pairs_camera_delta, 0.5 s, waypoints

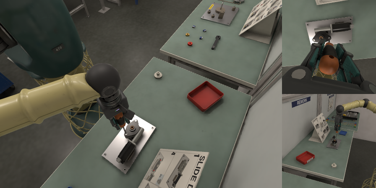R -78 96 591, 8 56 82, -84 48 -25, 30. Camera 746, -8 -56 -83

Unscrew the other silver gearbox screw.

position x=-1 y=+1 z=+2 rotation rx=-4.5 ry=-33.3 rz=-48.9 grip=-9
